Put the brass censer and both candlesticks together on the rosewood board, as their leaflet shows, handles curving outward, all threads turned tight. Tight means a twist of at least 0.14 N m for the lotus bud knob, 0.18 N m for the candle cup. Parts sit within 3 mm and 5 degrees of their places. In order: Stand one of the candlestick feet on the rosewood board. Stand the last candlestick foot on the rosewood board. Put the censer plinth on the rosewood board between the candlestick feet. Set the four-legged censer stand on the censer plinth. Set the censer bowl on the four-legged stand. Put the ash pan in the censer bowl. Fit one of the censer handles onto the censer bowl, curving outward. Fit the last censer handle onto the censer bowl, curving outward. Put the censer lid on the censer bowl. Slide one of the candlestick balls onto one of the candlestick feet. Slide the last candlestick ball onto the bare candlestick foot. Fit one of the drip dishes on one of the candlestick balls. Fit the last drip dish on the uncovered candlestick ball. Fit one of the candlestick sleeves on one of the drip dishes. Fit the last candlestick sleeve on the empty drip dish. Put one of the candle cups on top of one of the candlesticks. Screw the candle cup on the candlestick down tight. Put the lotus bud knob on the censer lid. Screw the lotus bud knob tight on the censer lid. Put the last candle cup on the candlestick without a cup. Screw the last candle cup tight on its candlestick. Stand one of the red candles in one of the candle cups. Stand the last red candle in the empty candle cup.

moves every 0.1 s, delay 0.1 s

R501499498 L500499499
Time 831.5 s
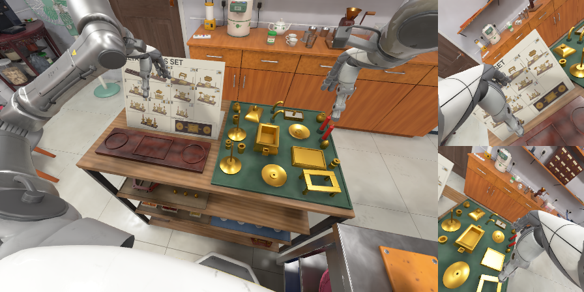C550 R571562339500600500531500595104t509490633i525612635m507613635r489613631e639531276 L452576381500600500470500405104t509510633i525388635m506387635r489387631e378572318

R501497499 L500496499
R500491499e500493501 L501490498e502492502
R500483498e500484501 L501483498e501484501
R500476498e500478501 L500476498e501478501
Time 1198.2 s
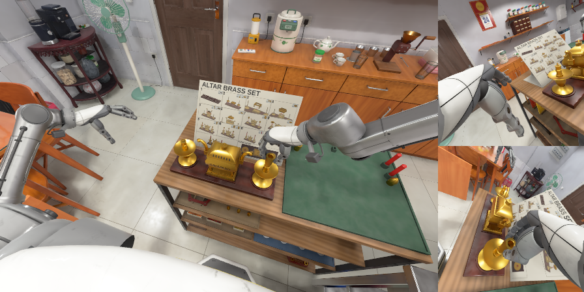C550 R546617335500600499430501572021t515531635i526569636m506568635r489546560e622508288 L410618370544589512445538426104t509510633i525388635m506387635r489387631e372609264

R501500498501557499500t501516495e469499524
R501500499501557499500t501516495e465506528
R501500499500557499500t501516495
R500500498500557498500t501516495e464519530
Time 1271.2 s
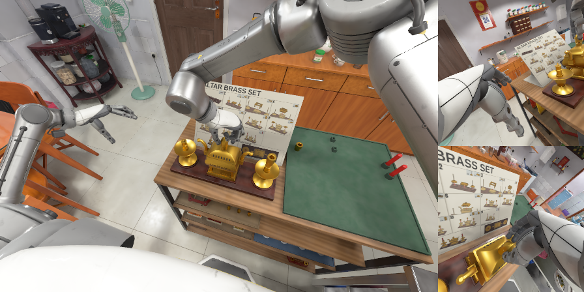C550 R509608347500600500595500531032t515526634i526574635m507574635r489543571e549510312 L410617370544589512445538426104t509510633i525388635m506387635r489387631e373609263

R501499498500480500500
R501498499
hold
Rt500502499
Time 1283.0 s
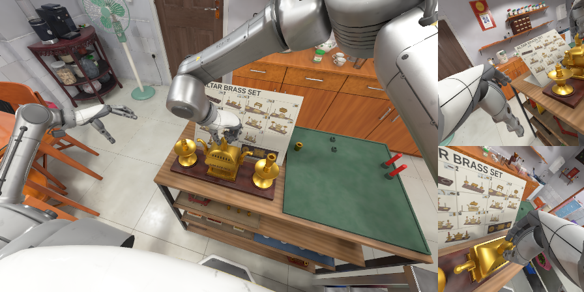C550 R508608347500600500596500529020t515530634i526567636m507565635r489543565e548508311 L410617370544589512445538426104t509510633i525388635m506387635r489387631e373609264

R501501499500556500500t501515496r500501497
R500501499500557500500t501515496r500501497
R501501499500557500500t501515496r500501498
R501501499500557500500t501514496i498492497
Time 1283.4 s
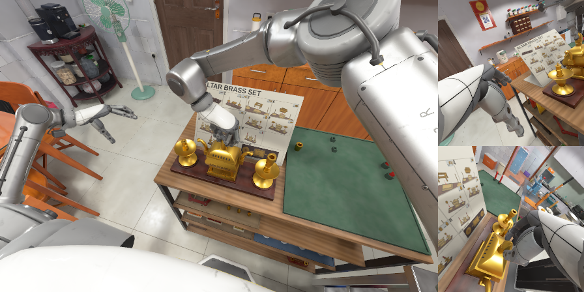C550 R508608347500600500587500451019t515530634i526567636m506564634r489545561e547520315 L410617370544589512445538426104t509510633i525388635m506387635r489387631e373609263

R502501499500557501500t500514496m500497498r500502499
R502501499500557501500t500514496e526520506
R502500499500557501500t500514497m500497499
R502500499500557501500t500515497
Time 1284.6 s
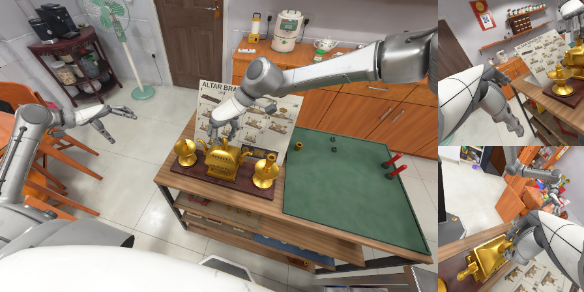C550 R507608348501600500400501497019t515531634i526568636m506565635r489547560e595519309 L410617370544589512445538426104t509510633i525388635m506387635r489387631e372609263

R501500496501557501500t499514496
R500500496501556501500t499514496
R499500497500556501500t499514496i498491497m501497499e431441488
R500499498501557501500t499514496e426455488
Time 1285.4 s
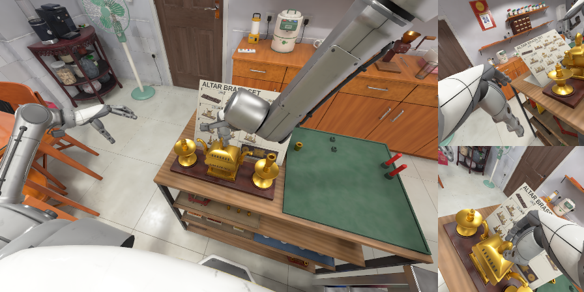C550 R507608348498600499496501600019t515530634i526567635m507565635r489547560e561487301 L410617370544589512445538426104t509510633i525388635m506387635r489387631e373609264

R502501497500557498500t499515496e486531518
R501500497500555498500t499515496e484533518
R501500497500546498500t499515496
R500500496500535498500t499515496
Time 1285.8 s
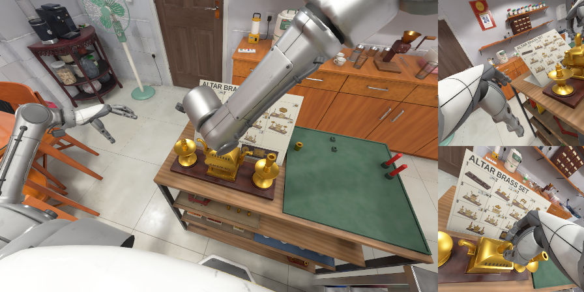C550 R508608347499600500569501572019t515530634i526567635m507564635r489547560e554496306 L410617370544589512445537426104t509510633i525388635m506387635r489387631e373609264

R500500497500520499500t499515496
Rt499515496
R501500498t498514496
Rt498514496
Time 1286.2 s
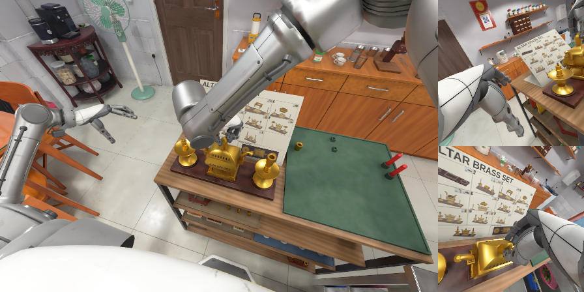C550 R508608347500600500584500554019t515531634i526567635m507565635r489547560e548499307 L410617370544589512445538426104t509510633i525388635m506387635r489387631e373609263

Rt498514496
Rt498514496
Rt499510497i499493498m500498499
Rt499503499i500498499m500499500
Rt500499500i500501500m500501500
hold
Rt500499500i499501500m500501500
Rt500499500m500501500
Rt500497500i500503500m500504500
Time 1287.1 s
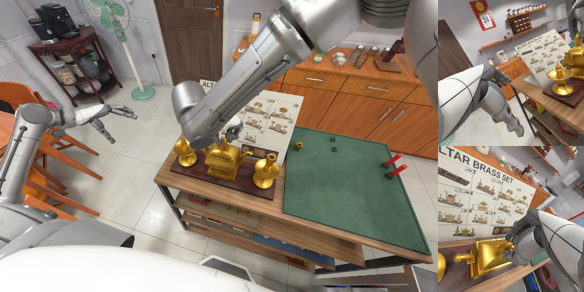C550 R508608347500600500584500554023t515529634i526570636m507566635r489547560e548499307 L410617370544589512445538426104t509510633i525388635m506387635r489387631e373609263

Rt499496500i500504500m500505500
Ri500504500
R501499499500501500500t500499500m500504500r500498504
R501499499500499500500t500502500r500499505
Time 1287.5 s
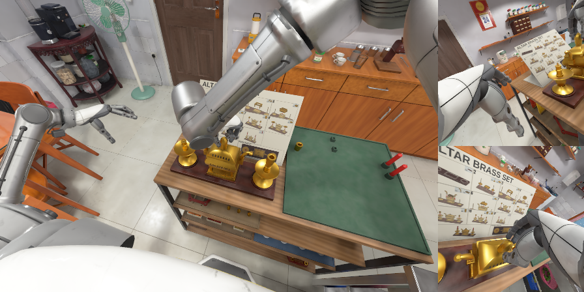C550 R508608347500600500584500554031t514525634i526574636m507571635r489547560e548499307 L410617370544589512445538426104t509510633i525388635m506387635r489387631e373609263

R501499499500489500500r500499506
R501499499500477500500r500499506
R501499499500464500500m500501501r500499505e522492499
R502499499500454500500r500499504
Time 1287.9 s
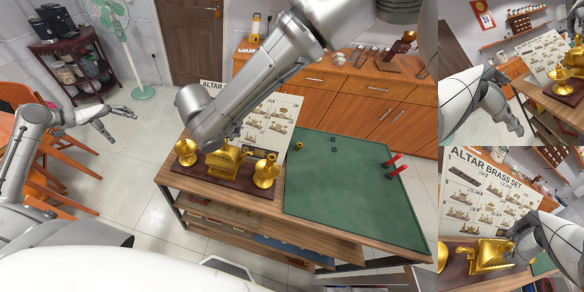C550 R508609347500600500570500571030t515527634i526574636m507573635r489545568e551498307 L410617370544589512445538426104t509510633i525388635m506387635r489387631e373609263

R501499498500450501500r500499502
R501499498500450501500e549503500
R501500499500449501500
R501499499500449501500e553511498
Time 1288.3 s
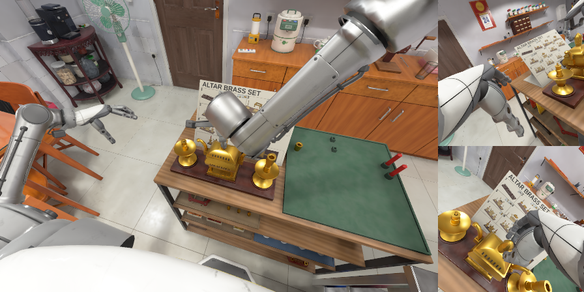C550 R508609347502600500506500600031t515527634i526574636m507574636r489543571e567496307 L410617370544589512445538426104t509510633i525388635m506387635r489387631e373609263

R501499498500449502500
R501499498499449502500e540512496
R502500499499449501500
R501499499499451501500
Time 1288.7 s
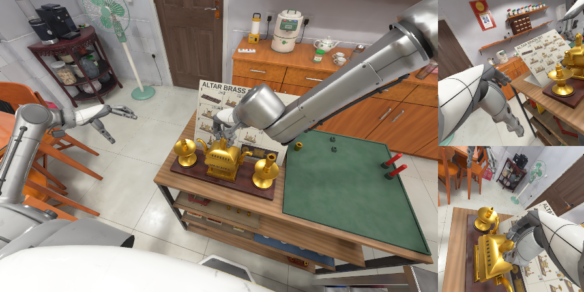C550 R507609347501600500436501577031t515527634i526574636m507574636r489543571e585500305 L410617370544589512445538426104t509510633i525388635m506387635r489387631e372609263

R501499499499459502500
R501499499499469501500
R502499499500483501500
R501498499500494501500
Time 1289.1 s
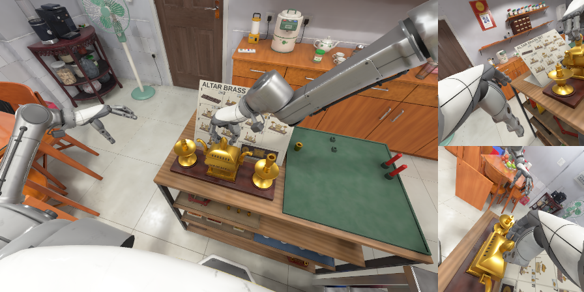C550 R508609347501600500406501533031t515527634i526574636m507574636r489543571e589502305 L410618370544589512445537426104t509510633i525388635m506387635r489387631e373609263

hold
hold
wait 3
R500500499t500503500i500496500m500496500
R499501499t501504501i500494500m500494500
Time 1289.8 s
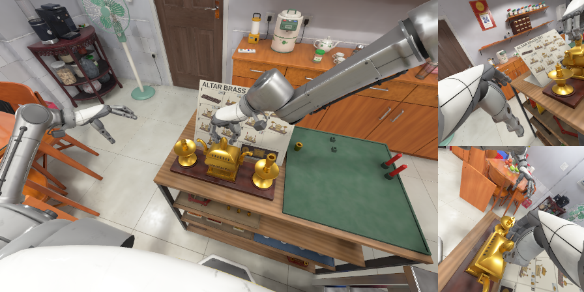C550 R508609347500600500405500531031t515527634i526574636m507574636r489543571e589503305 L410618370544589512445537426104t509510633i525388635m506387635r489387631e373609263

Rm500494500
Rt501504500i500494500m500494500
Rt500504499i500498500m499498499
Rt501510497i499496499m499496498r500500498
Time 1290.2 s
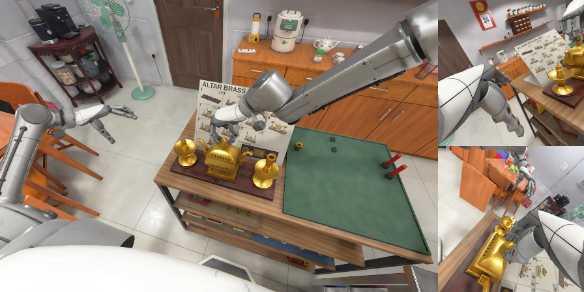C550 R507609347500600500405500531023t515530635i526569636m507569637r489543571e589503305 L410618370544589512445538426104t509510633i525388635m506387635r489387631e373609263

Rt501515495i499494497m499494496r500500497
Rt501515496m500493497r500500497
Rt501516496i499492498m500492497r500500497
R500500498500502500500t501515496r500500497
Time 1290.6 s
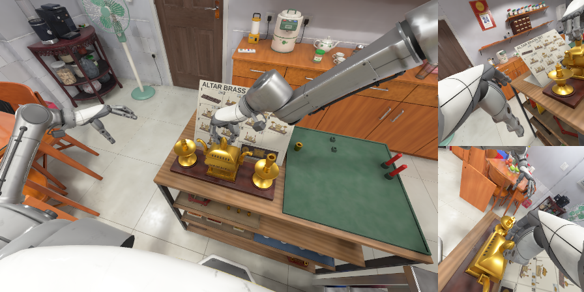C550 R507609347500600500405500531021t515531634i526569635m507569635r489543568e589504305 L410617370544589512445537426104t509510633i525388635m506387635r489387631e373609263

R501500498500511500500t501515496r500500497
R501500498500523500500t501515496r500501497
R501499499500536500500t501515496r500501497
R501499499500546500500t501515496r500501497e491496501
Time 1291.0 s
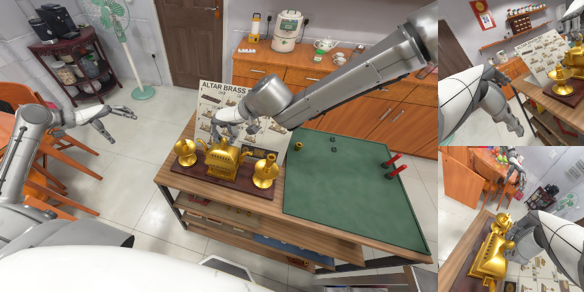C550 R507609348500600499419500559021t515531634i526568636m507569635r489544563e590503305 L410617370544589512445537426104t509510633i525388635m506387635r489387631e372609263

R501500498501551500500t501515496e479493503
R501500498501552500500t501515496r500501498
R501499499501551499500t501515496e456491506
R501499498500551499500t501515496r500501499e447488504
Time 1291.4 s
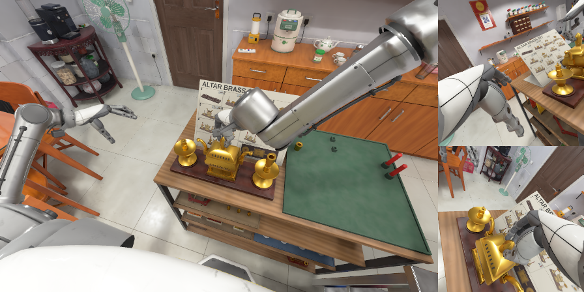C550 R507609348499600499472500596021t515531634i526568636m507569635r489545561e583501306 L410617370544589512445537426104t509510633i525388635m506387635r489387631e373609264

R501499498501552499500t501515496r500501499
R501499498501550499500t501515496e446496501
R501499498501542499500t501515496
R501499498500532498500t501515496
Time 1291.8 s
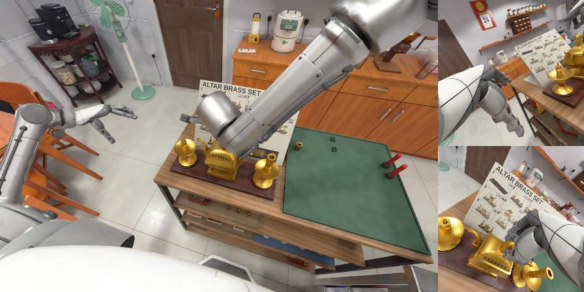C550 R508609347499600500542501591021t515531634i526568636m507569635r489546560e563497307 L410617370544589512445537426104t509510633i525388635m506387635r489387631e373609263

R501499498500518499500t501515496
Rt501515496
R501499498t501515496
R501499498500500499500t501515496
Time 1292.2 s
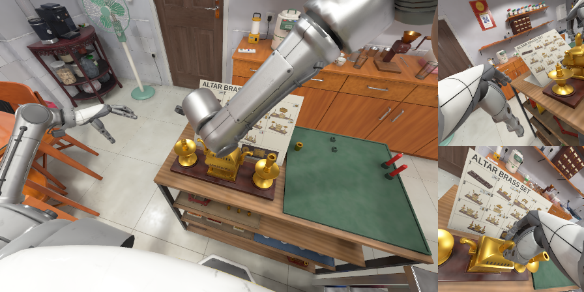C550 R508609347499600500561500579021t515531634i526568636m507569635r489546560e556498307 L410617370544589512445537426104t509510633i525388635m506387635r489387631e373609263

Rt500515496
Rt500515496
Rt500511497i499494498m500494498
Rt500504499i500498499m500498499
Rt500499500i500501500m500501500
hold
Rt500499500i500501500m500501500
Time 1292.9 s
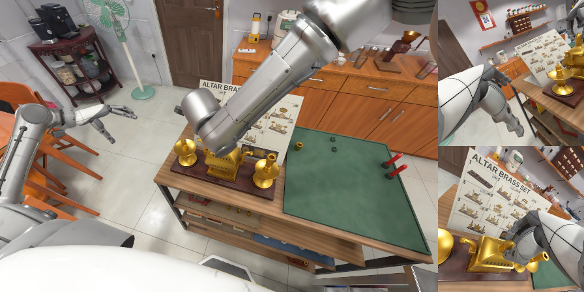C550 R508609347500600500561500579024t515530634i527570636m507570636r489546560e555498307 L410617370544589512445538426104t509510633i525388635m506387635r489387631e373609263

Ri500501500m500501500
Rt500497500i500503500m500503500
Rt499496500i499504500m500504500
Rt500497500r500499501
Rt500499500r500498505
R501499499500498500500t500501500r500499507
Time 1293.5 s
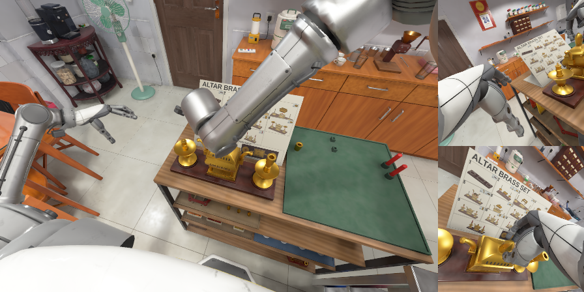C550 R508609347500600500561500579032t515526634i526574636m507574636r489545561e555498307 L410617370544589512445538426104t509510633i525388635m506387635r489387631e373609263

R501499499500489500500r500500507
R501499499500477500500r500499506e516498500
R501499499500464501500
R501499499500454501500r500499503e543502500
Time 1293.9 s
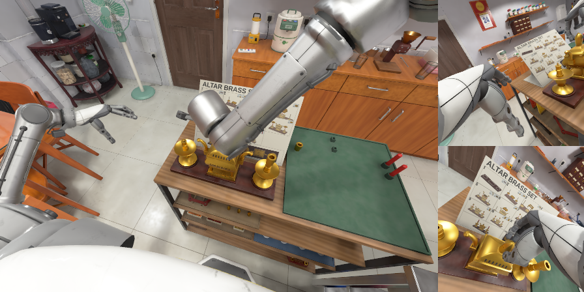C550 R508609347501600500541500591031t515527634i526574636m507575636r489544569e559497307 L410617370544589512445538426104t509510633i525388635m506387635r489387631e373609263

R502500499500449501500
R501500498500448501500e552511498
R501499498500449501500
R501499499500449501500e540511495
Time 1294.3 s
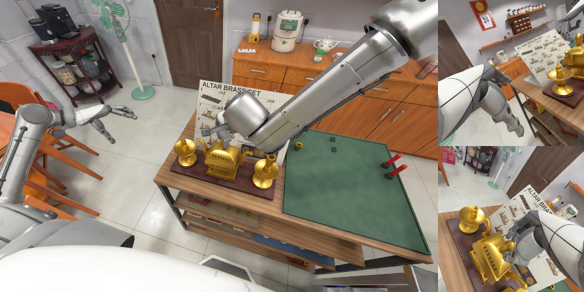C550 R507610347501600500469500595031t515527634i526574636m507575636r489544571e577499307 L410617370544589512445538426104t509510633i525388635m506387635r489387631e372609263

R501499499499449501500
R501499499499450501500
R502499499499458502500
R501499499499468502500
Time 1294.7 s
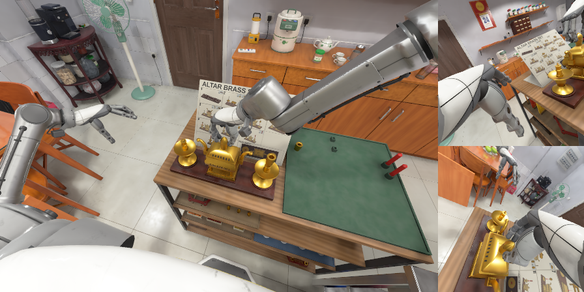C550 R507609347501600501414501551031t515527634i526574636m507575636r489544571e588502305 L410617370544589512445538426104t509510633i525388635m506387635r489387631e372609263

R501499499499482501500
hold
hold
hold
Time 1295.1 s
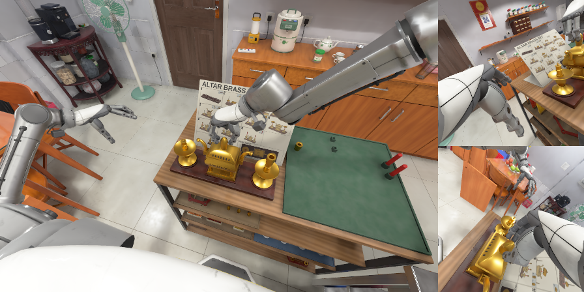C550 R507609347500600500405500531031t515527634i526574636m507575636r489544571e589503305 L410617370544589512445538426104t509510633i525388635m506387635r489387631e373609263

hold
R501499499
Rt500502500i500497500m500497500
R501497500t501505500i500493500m500494500
R502495502t501505500
Rt500500499i500493500m500494500
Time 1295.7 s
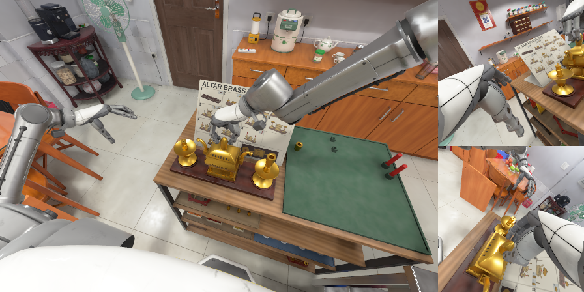C550 R507609348500600500405500531027t515528634i526571636m507572636r489544571e589503305 L410617370544589512445537426104t509510633i525388635m506387635r489387631e372609263

Ri500498499m500494499
Rt500499500m500494500
Rt500499501m500494500
Rt500505500i499494499m500498499
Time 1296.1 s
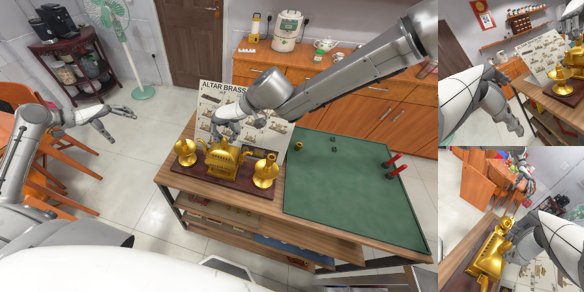C550 R508608348500600500405500531022t515528634i526569636m507565636r489544571e588502305 L410617370544589512445538426104t509510633i525388635m506387635r489387631e373609263

R501500498t501516496i498489497m499494496r500500497
R501502498t502526491i497484495m499489493
R502503498501503500500t502526490i497484494m499489494r500500497
R502503498500521500500t502526490i497482494m500489495r500500497
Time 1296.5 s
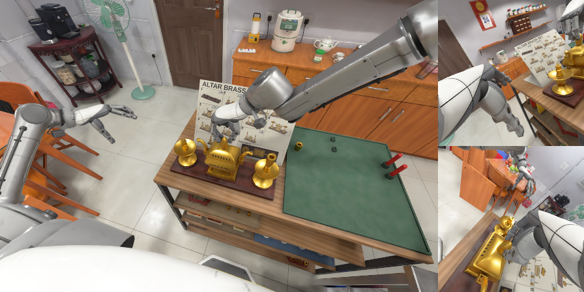C550 R508608348500600500405500531017t515531634i526567636m506562634r489544569e589503305 L410617370544589512445538426104t509510633i525388635m506387635r489387631e373609263

R502502498500537500500t502526491i497481494m500490496r500500497
R503502497500529500500t502526491r500500497
Rt502526491i497482494r500500497
Rt502526491r500501497
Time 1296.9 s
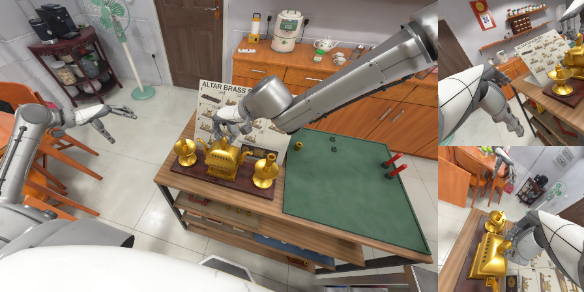C550 R508608349500600500422500562016t515532634i526567636m507561634r489544566e591503305 L410617370544589512445538426104t509510633i525388635m506387635r489387631e373609264

Rt502526491r500501497
R501503497500503499500t502526491
R501503497500514499500t502526491r500501498e493497502
R502503497500523500500t502526491m499491497
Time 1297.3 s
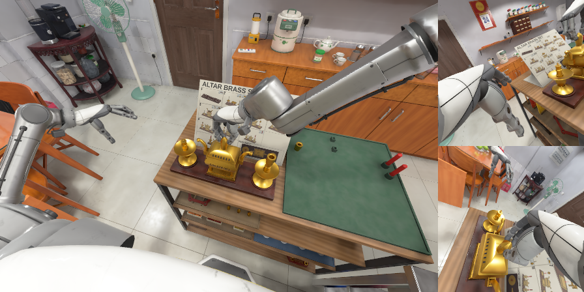C550 R508608349500600500426500567016t515531634i527566636m507561634r489545562e590502305 L410617370544589512445537426104t509510633i525388635m506387635r489387631e373609264

R502503497500518500500t502526491r499501499
Rt502526491r499501499
Rt502526490m500492496
Rt502526490i496482493
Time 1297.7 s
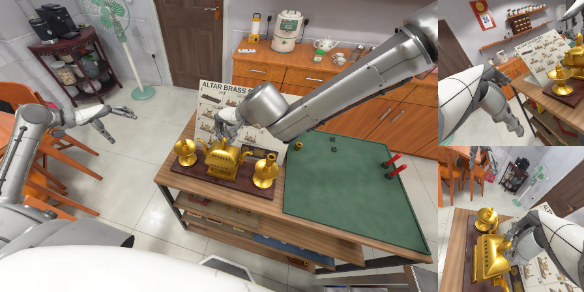C550 R508608349500600500441499580016t515531634i527566636m506560634r489546560e589502305 L410617370544589512445538426104t509510633i525388635m506387635r489387631e373609264

R501503497500502500500t501526491m500493497
R501503497500507500500t501526491i496481493e491499502
R501503497499512500500t501526491
R501503497499510499500t501526491
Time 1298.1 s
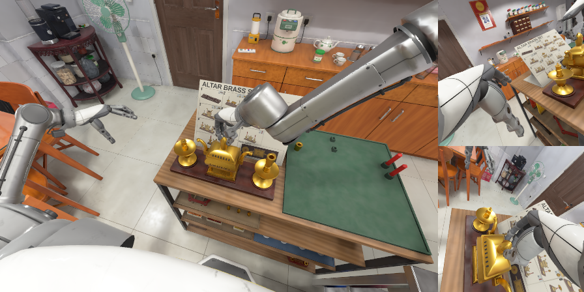C550 R508608348499600501446499584016t515531634i526566636m506560634r488546560e588502305 L410617370544589512445537426104t509510633i525388635m506387635r489387631e372609264

Rt501526491
Rt501526491m500493497
R501503497500500500500t501526491
Rt501526491
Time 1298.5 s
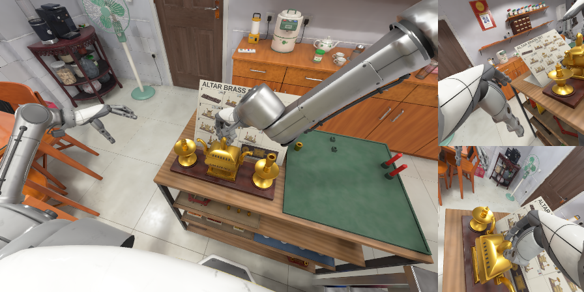C550 R508608348500600500451500587016t515531634i527566636m506561634r488546560e586500305 L410617370544589512445537426104t509510633i525388635m506387635r489387631e373609264

Rt501526491
R501503497499502500500t501526491
R501503497499514500500t501526491m500494498
R501503496500524500500t501526491
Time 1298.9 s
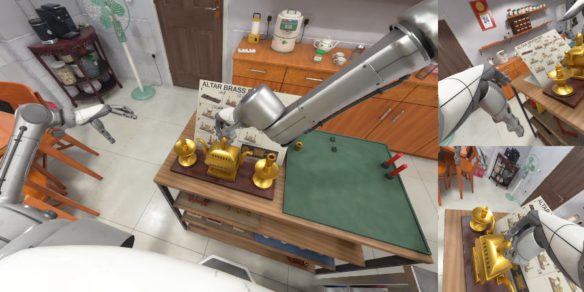C550 R508608348500600500454500589016t515531634i527566636m506561634r488546560e586500305 L410617370544589512445538426104t509510633i525388635m506387635r489387631e372609264

R501503496500519499500t501526491
Rt501526491
Rt501526491
Rt501526491
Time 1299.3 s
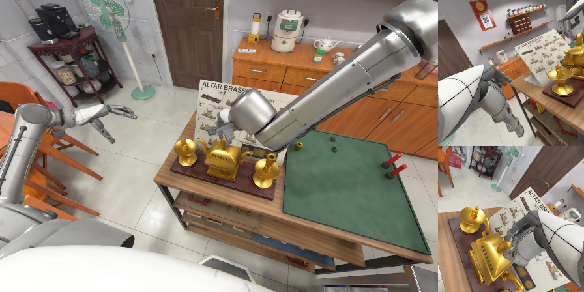C550 R509608348500600501473499596016t515531634i527566636m506561635r488546560e581499306 L410617370544589512445538426104t509510633i525388635m506387635r489387631e373609264

R501503497500502500500t501526491
R501503497500507500500t501526491i495480493
R501503497499512500500t501526491
R500503497499510500500t500526491i496480492
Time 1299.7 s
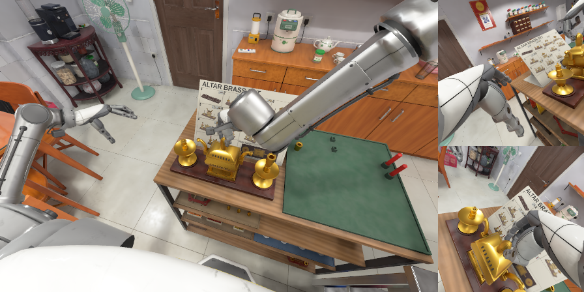C550 R509608348500600501479499598016t515531634i527566636m506561635r488546560e581500306 L410617370544589512445538426104t509510633i525388635m506387635r489387631e372609264

Rt500526491i496480492m500494498
Rt500527491m500495498
Rt500527491
R501503497499502499500t500527491
